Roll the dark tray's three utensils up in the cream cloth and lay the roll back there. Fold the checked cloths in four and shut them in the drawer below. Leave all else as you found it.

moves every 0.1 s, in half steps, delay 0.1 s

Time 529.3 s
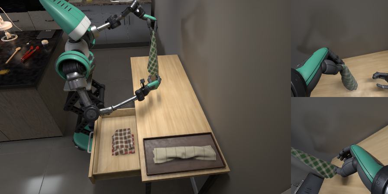C545 R513697508498503600600500502030t515524625i521569625m504570625r488570621l472572609e412709429 L513635559522590462405510469000t517459625i525450626m504453625r488454622l472451609e432642622

hold
hold
hold
hold
hold
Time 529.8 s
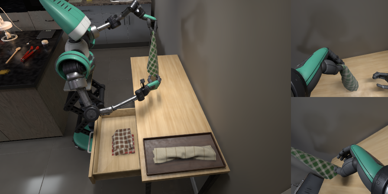C545 R513697508498503600600500502030t515524625i521569625m504570625r488570621l472572609e412709429 L513635559522590462405510469000t517459625i525450626m504453625r488454622l472451609e432642622

hold
hold
hold
hold
hold
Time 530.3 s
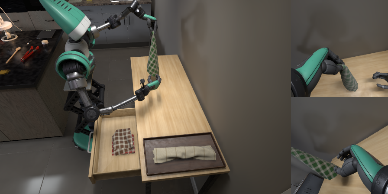C545 R513697508498503600600500502030t515524625i521569625m504570625r488570621l472572609e412709429 L513635559522590462405510469000t517459625i525450626m504453625r488454622l472451609e432642622

hold
hold
hold
hold
hold
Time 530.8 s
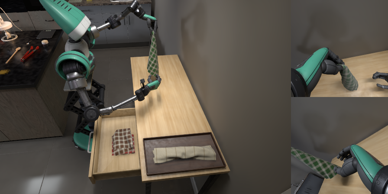C545 R513697508498503600600500502030t515524625i521569625m504570625r488570621l472572609e412709429 L513635559522590462405510469000t517459625i525450626m504453625r488454622l472451609e432642622

hold
hold
hold
hold
hold
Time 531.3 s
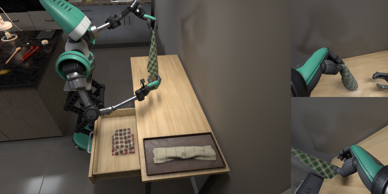C545 R513697508498503600600500502030t515524625i521569625m504570625r488570621l472572609e412709429 L513635559522590462405510469000t517459625i525450626m504453625r488454622l472451609e432642622

hold
hold
hold
hold
hold
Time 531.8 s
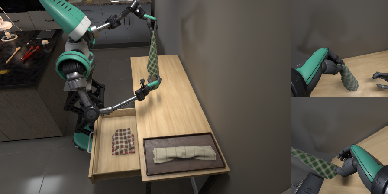C545 R513697508498503600600500502030t515524625i521569625m504570625r488570621l472572609e412709429 L513635559522590462405510469000t517459625i525450626m504453625r488454622l472451609e432642622

hold
hold
hold
hold
hold
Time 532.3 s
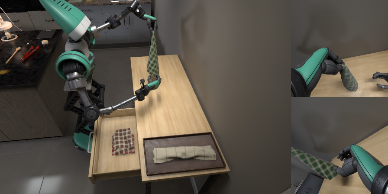C545 R513697508498503600600500502030t515524625i521569625m504570625r488570621l472572609e412709429 L513635559522590462405510469000t517459625i525450626m504453625r488454622l472451609e432642622

hold
hold
hold
hold
hold
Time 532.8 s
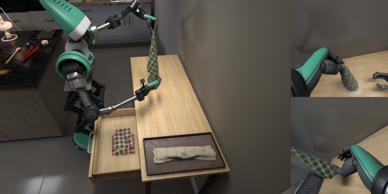C545 R513697508498503600600500502030t515524625i521569625m504570625r488570621l472572609e412709429 L513635559522590462405510469000t517459625i525450626m504453625r488454622l472451609e432642622

hold
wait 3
L500498502504498502500
L502498502508496506500
L504498500512494507500
L504500500516492509500
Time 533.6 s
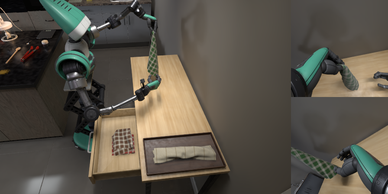C545 R513697508498503600600500502030t515524625i521569625m504570625r488570621l472572609e412709429 L513635560520591465406509468000t517459625i525450626m504453625r488454622l472451609e432641621

L504498502518492509500
L504498502518492509500
L504496502518492509500
L504498502518492509500
L506498502518492509500
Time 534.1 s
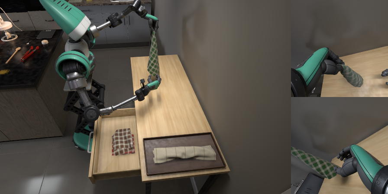C545 R513697508498503600600500502030t515524625i521569625m504570625r488570621l472572609e412709429 L514635560514597480407506463000t517459625i525450626m504453625r488454622l472451609e436635614

L506498502519492511500
L506498500517490511500
L504500500518492509500
L504500502518492509500
L506498502518492509500
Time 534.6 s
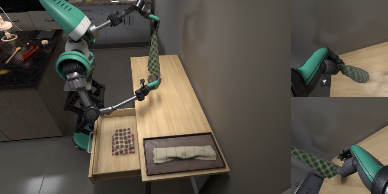C545 R513697508498503600600500502030t515524625i521569625m504570625r488570621l472572609e412709429 L516635561505600496410503457000t517459625i525450626m504453625r488454622l472451609e439629606

L506498502516492509500
L506498502518492509500
L506500502518492509500
L504500500518492509500e500474460
L504500502518490509500
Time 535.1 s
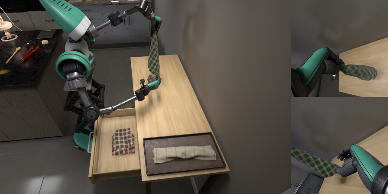C545 R513697508498503600600500502030t515524625i521569625m504570625r488570621l472572609e412709429 L517635563496599512413502451000t517459625i525450626m504453625r488454622l472451609e440625596

L504498502518490509500e498480456
L506500502516492509500
L506500502516494509500
L504500502514494507500
L502500502510494503500
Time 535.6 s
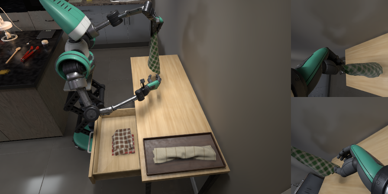C545 R513697508498503600600500502030t515524625i521569625m504570625r488570621l472572609e412709429 L518635564486596526417503445000t517459625i525450626m504453625r488454622l472451609e441621584

hold
L500500500502500500500
L500498500
hold
hold
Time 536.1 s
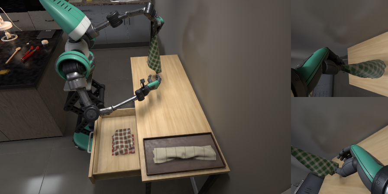C545 R513697508498503600600500502030t515524625i521569625m504570625r488570621l472572609e412709429 L518635564483594530418504443000t517459625i525450626m504453625r488454622l472451609e441621581

hold
hold
hold
hold
hold
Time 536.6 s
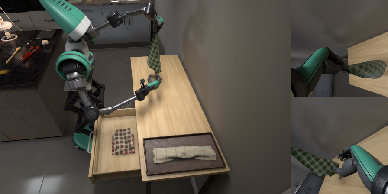C545 R513697508498503600600500502030t515524625i521569625m504570625r488570621l472572609e412709429 L518635564483594530418504443000t517459625i525450626m504453625r488454622l472451609e441620581

hold
hold
hold
hold
hold
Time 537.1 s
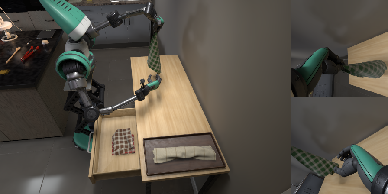C545 R513697508498503600600500502030t515524625i521569625m504570625r488570621l472572609e412709429 L518635564483594530418504443000t517459625i525450626m504453625r488454622l472451609e441620581

hold
hold
hold
hold
hold
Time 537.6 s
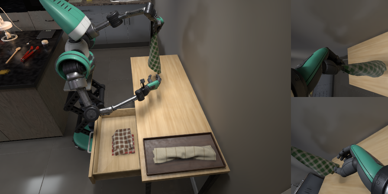C545 R513697508498503600600500502030t515524625i521569625m504570625r488570621l472572609e412709429 L518635564483594530418504443000t517459625i525450626m504453625r488454622l472451609e441620581

hold
hold
hold
hold
hold
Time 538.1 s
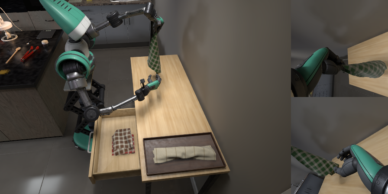C545 R513697508498503600600500502030t515524625i521569625m504570625r488570621l472572609e412709429 L518635564483594530418504443000t517459625i525450626m504453625r488454622l472451609e441620581

hold
hold
hold
hold
hold
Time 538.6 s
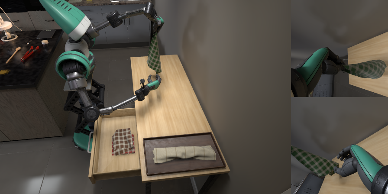C545 R513697508498503600600500502030t515524625i521569625m504570625r488570621l472572609e412709429 L518635564483594530418504443000t517459625i525450626m504453625r488454622l472451609e441620581

hold
L496500500496494502500
L494502500492486502500
L490502501490478503500
L488500501488474505500
L486500501486472505500e493490472
L486502501486472505500e489482473
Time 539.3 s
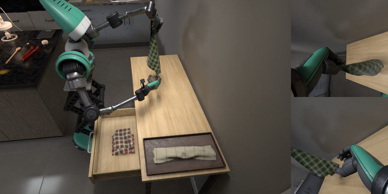C545 R513697508498503600600500502030t515524625i521569625m504570625r488570621l472572609e412709429 L516635564478595521426498433000t517459625i525450626m504453625r488454622l472451609e441621577

L486500503486472503500e489482475
L486500503486472503500e493486472
L486502503486472505500e494492462
L488502505486472507500e492502454
L490504505488476505500e498512454
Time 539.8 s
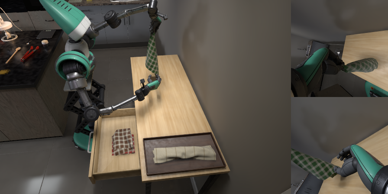C545 R513697508498503600600500502030t515524625i521569625m504570625r488570621l472572609e412709429 L513636563471596502445486417000t517459625i525450626m504453625r488454622l472451609e439617570

L490500501490482503500e502518464
L492498498492486500500e501516484
L490500501492482500500e496496504
L486504505490476501500e493476522
L486502507490472499500e489468527
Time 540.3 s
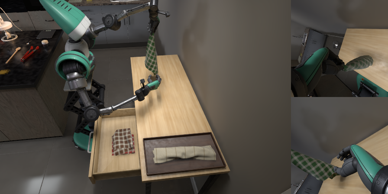C545 R513697508498503600600500502030t515524625i521569625m504570625r488570621l472572609e412709429 L510636562471595489461477411000t517459625i525450626m504453625r488454622l472451609e439619563

L486502505490470499500e487474525
L488500501492470496500e489476521
L488500501492468496500
R500500500 L488500501494468494500
L488500501494470494500
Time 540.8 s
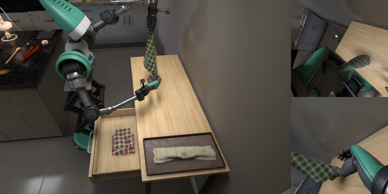C545 R513697508498503600600500502030t515524625i521569625m504570625r488570621l472572609e412709429 L508637562478594474484470406000t517459625i525450626m504453625r488454622l472451609e436612569

L488500501494470494500e490482533
L488502501492470496500e494488534
L490500501492470496500e494492532
L490500499492470494500e494490532
L490500499494470494500e494494532
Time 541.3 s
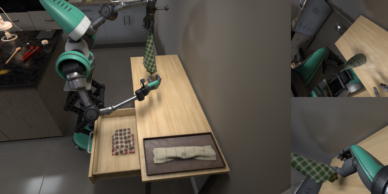C545 R513697508498503600600500502030t515524625i521569625m504570625r488570621l472572609e412709429 L505637562491593464509464407000t517459625i525450626m504453625r488454622l472451609e433607577

L492500500496468494500e497496528
L494498500496468496500
L494500498498468498500
L494500498500468498500
L494500496500468498500
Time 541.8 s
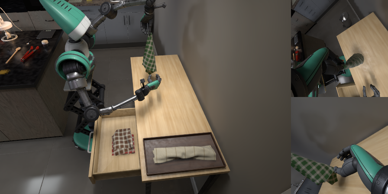C545 R513697508498503600600500502030t515524625i521569625m504570625r488570621l472572609e412709429 L504637562505591459530460413000t517459625i525450626m504453625r488454622l472451609e432606582

L494500498500470498500
L494500498500470498500
L496498498500468498500
L496498496500468498500
L496500496500468498500
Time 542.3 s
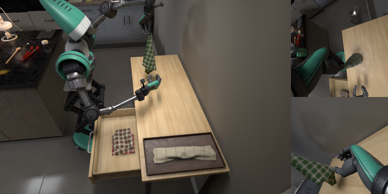C545 R513697508498503600600500502030t515524625i521569625m504570625r488570621l472572609e412709429 L503637561519591463554459427000t517459625i525450626m504453625r488454622l472451609e431606584

L496500496500468498500
L496498498500472498500
L498498498500480498500
L498498500500488500500
hold
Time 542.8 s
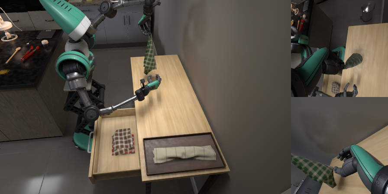C545 R513697508498503600600500502030t515524625i521569625m504570625r488570621l472572609e412709429 L503637560529591469570458443000t518459625i525450626m504454625r488454622l472451609e431605584

L500500500
hold
hold
hold
hold
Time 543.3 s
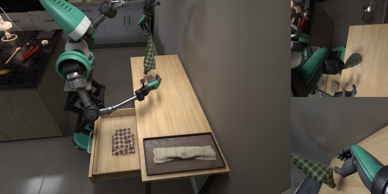C545 R513697508498503600600500502030t515524625i521569625m504570625r488570621l472572609e412709429 L503637560529591470572458444000t518459625i525450626m504454625r488454622l472451609e431605584

hold
hold
hold
hold
hold
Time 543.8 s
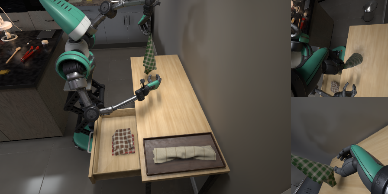C545 R513697508498503600600500502030t515524625i521569625m504570625r488570621l472572609e412709429 L503637560529591470572458444000t518459625i525450626m504454625r488454622l472451609e431605584

Re505488486
Re511474471
Re512466465
Ri500501500r500501500l500501500e512466467
R496502502500506500500t500498500i500503500m500502500r500503500l500503500
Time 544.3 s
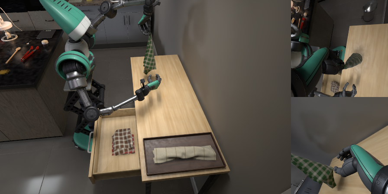C545 R513697508498503600600500502030t515524625i521569625m504570625r488570621l472572609e414705424 L503637560529591470572458444000t518459625i525450626m504454625r488454622l472451609e431605584

R488504507500514500500e491486478
R479506515502522498500m500502500e485482473
R473506521504528498500
R469506528504532498500e520430451
R467506526504534498500e530434462
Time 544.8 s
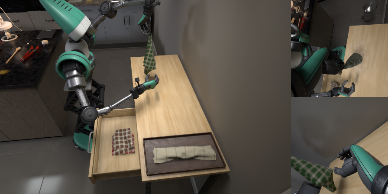C545 R509698512515501599599500485035t515522625i521572626m504572625r488573621l472574609e413699416 L503637560529591470572458444000t518459625i525450626m504454625r488454622l472451609e431606584

R469510524504536498500e521470489
R467514528504536500500
R468508534502536500500
R468508536502536500500
R468508538504536498500
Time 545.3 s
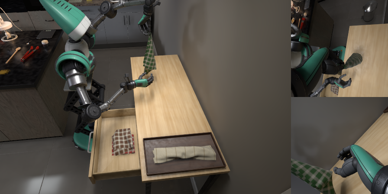C545 R503700518542499591591499458035t515522625i521572626m504572625r488573621l472574609e417693415 L503637560529591470572458444000t518459625i525450626m504454625r488454622l472451609e431605584

R468508538504536498500
R468506540504534498500
R468506542504534496500
R468506546504534496500
R469506550504536496500e495552600
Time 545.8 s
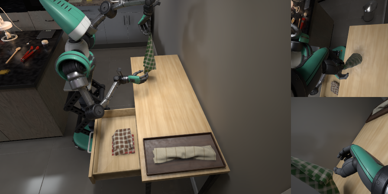C545 R495702527568495573573499432035t515522625i521572626m504572625r488573621l472574609e416709431 L503637560529591470572458444000t518459625i525450626m504454625r488454622l472451609e431605584

R467506552504536496500e495544606
R467504554504536494500
R467504556504534496500
R467504560504534496500
R471504552502528496500
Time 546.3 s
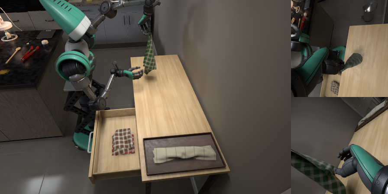C545 R487704540588490545546500411035t515522625i521572626m504572625r488573621l472574609e413720459 L503637560529591470572458444000t518459625i525450626m504454625r488454622l472451609e431605584

R476502539502520496500
R487502521502512498500
hold
R500500500
hold
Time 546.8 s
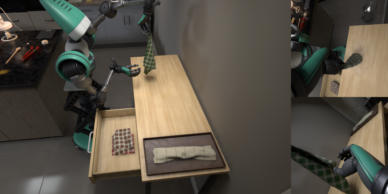C545 R483704547594487533533500406035t515522625i521572626m504572625r488573621l472574609e410721476 L503637560529591470572458444000t518459625i525450626m504454625r488454622l472451609e431605584

hold
R506498502
R514496503
R522496505e516494507
R528496507500500502500e520492509
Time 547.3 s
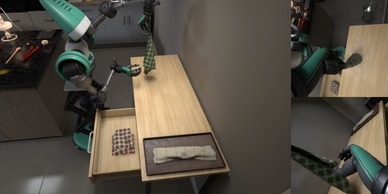C545 R484704547593487533533500406035t515522625i521572626m504572625r488573621l472574609e411721476 L503637560529591470572458444000t518459625i525450626m504454625r488454622l472451609e431605584

R530496508
R530494508
R530494508
R528494507
R522496505e518492507
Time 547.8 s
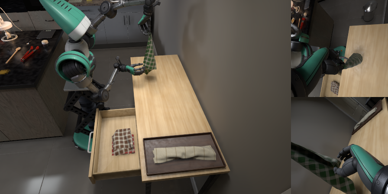C545 R492703549594488533533500406035t515522625i521572626m504572625r488573621l472574609e415719479 L503637560529591470572458444000t518459625i525450626m504454625r488454622l472451609e431605584

R516496505e520490503
Re514494501
hold
hold
hold
hold
